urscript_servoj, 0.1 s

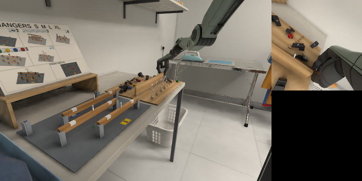R joints 42 42 44 32 -67 -64, 671 -378 54, 0 -1 -100, 97 25 -1, 6, tips 20 42 148, 32 67 150, 9 67 150, -13 49 72. Torso joints 683. Base. Camera -43 576 346, 68 -64 -36, -68 -74 2
servoj([0.7282, 0.7389, 0.7703, 0.5652, -1.1764, -1.1149])
rq_move(242)
set_thumb([0.020, 0.042, 0.148])
set_index([0.032, 0.067, 0.150])
set_middle([0.009, 0.067, 0.150])
set_ring([-0.013, 0.049, 0.072])
set_torso([0.683])
set_base([0.000, 0.000, 0.0000])

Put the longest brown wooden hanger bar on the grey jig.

servoj([0.7287, 0.7335, 0.8348, 0.5538, -1.2301, -1.0804])
rq_move(255)
set_thumb([0.023, 0.071, 0.137])
set_index([0.028, 0.051, 0.144])
set_middle([0.007, 0.054, 0.143])
set_ring([-0.013, 0.050, 0.069])
set_base([0.000, 0.000, -0.0003])
